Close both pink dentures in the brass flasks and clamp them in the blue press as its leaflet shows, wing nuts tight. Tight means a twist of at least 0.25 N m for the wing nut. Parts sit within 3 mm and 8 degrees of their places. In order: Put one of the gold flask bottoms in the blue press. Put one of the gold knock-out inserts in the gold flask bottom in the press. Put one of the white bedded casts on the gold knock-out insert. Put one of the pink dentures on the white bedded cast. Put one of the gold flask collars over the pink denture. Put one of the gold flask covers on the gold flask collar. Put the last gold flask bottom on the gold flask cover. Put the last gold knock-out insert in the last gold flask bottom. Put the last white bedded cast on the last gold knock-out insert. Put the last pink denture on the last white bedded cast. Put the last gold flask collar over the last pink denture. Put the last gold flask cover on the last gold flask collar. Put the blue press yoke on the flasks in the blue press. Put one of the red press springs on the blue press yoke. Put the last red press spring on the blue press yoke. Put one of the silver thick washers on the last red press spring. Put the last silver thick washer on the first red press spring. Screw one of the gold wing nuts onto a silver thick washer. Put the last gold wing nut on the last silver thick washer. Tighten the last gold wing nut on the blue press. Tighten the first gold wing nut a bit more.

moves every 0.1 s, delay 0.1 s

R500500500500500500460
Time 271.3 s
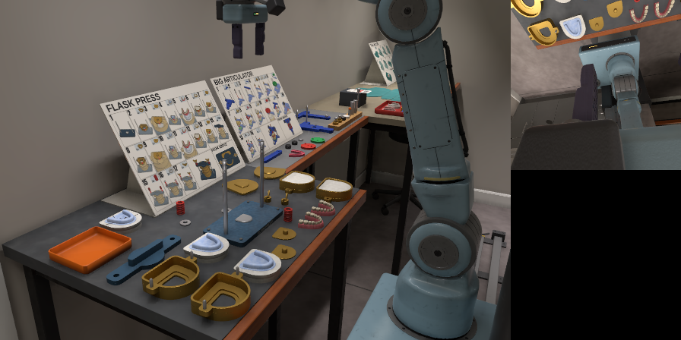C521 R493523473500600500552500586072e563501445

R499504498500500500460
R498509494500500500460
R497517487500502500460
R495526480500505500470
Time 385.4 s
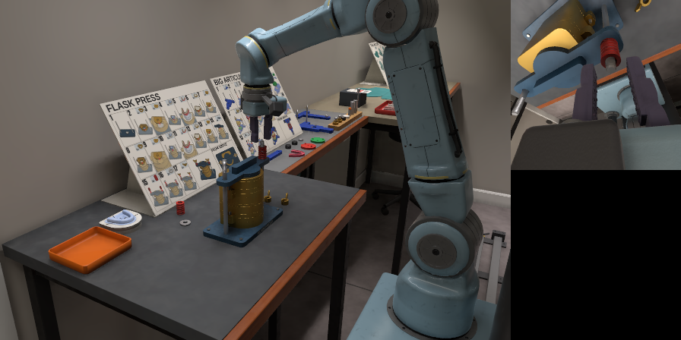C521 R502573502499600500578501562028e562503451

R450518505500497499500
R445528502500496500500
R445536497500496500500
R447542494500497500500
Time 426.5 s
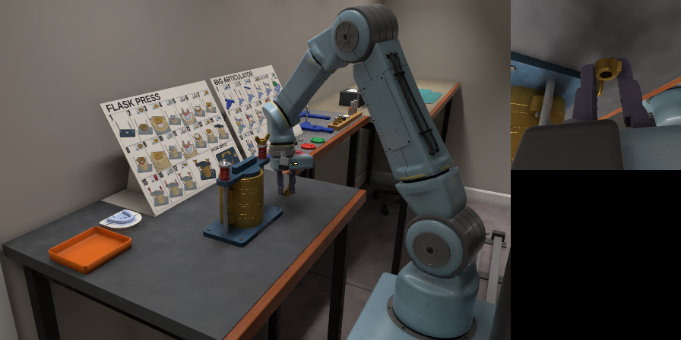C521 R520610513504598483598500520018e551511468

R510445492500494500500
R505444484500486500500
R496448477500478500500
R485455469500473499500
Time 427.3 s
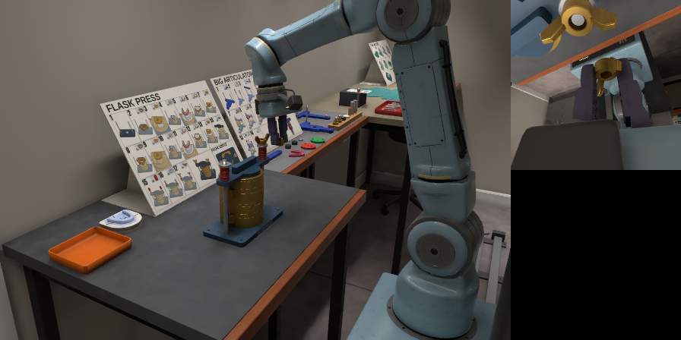C521 R512572491512598488571500570018e566501449

R457491459499480500500
R457495461499489500500
R459498464500496500500
R466502470
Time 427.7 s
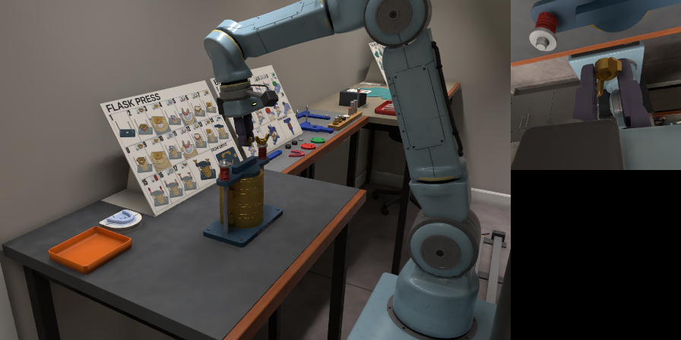C521 R493568474516598491552500585018e559502447

R476505479
R486507489
R494508495
R499506499
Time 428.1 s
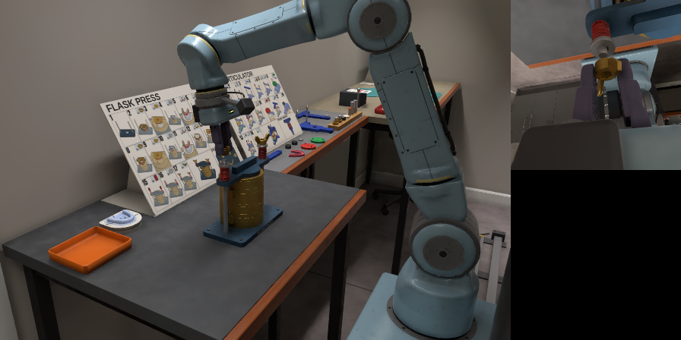C521 R484570467516598491552500586018e552505446

hold
hold
hold
R500501500
R500503500
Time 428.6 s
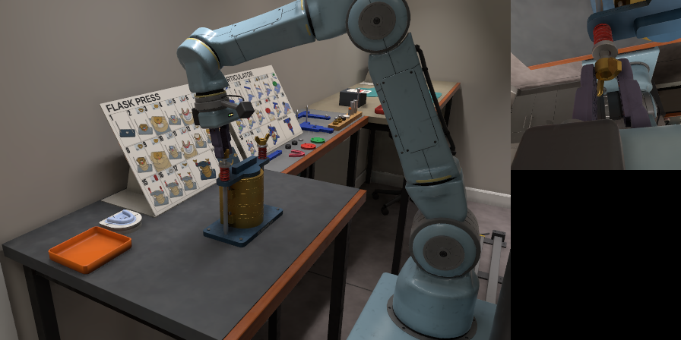C521 R484572467515598491552500586018e551505446

R500504500
R500504501
R500505500
R500505500
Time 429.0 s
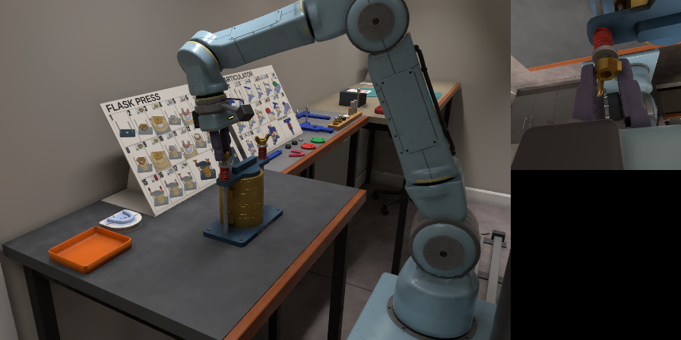C521 R484573467515598491552500586018e551505446

R500500500
hold
hold
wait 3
R500500500500503501500
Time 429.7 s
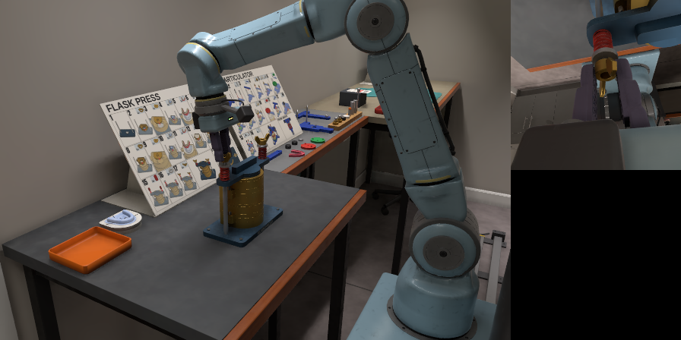C521 R484574467515598491552500586018e551505447

R499500500500519501500
R498500501500537500500
R498500502499548500500
R498500503500552500500
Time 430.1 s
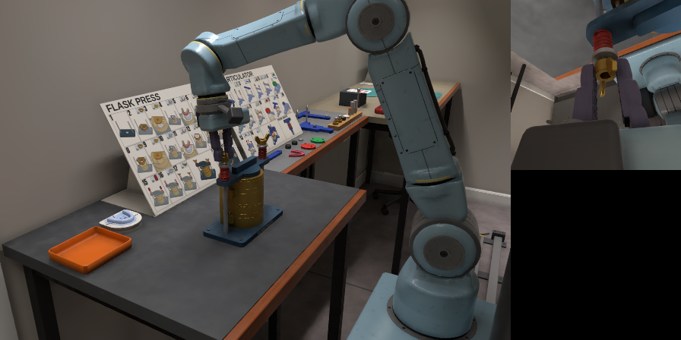C521 R483574467510598486580500561018e551505446

R499500503500552500500
R499500503500552500500
R500500503500550500500
R500500503500548500511
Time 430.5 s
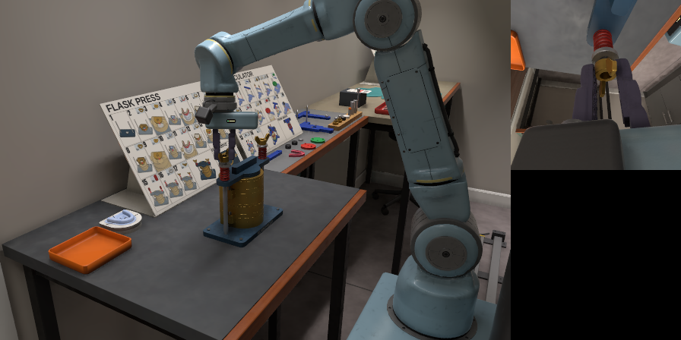C521 R483574469498598483599500487018e554504444

R500500502500536500500
R500500501500516500500
R501500501
R501500501500500500537
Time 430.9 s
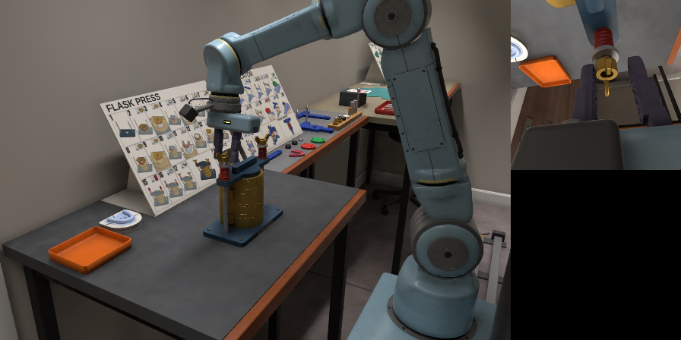C521 R483574470491598485586500448029e557502442

R500498501
R499497501501500499500
R498495502503500499500
R497494503503500499500
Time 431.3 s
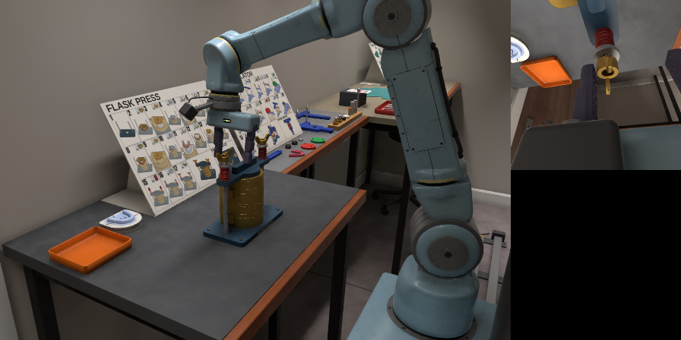C521 R483573470492599486585500448066e557502442

R502494506503499498500
R508497509504497497500
R514499506505495497500
R519500501504494498500
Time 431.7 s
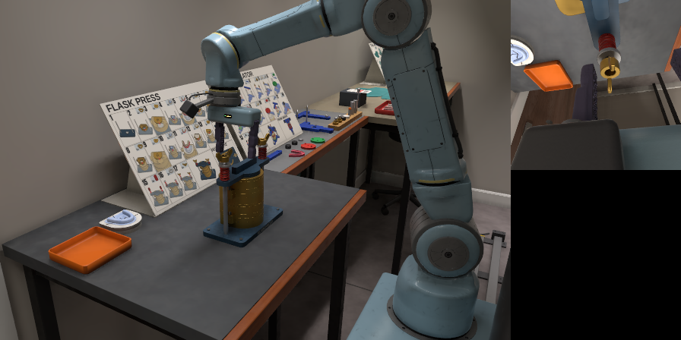C521 R485571473495600492587500451066e557502442

R518500493503494498500
R515500486503495498500
R507500480503494498500
R497500478503494498500
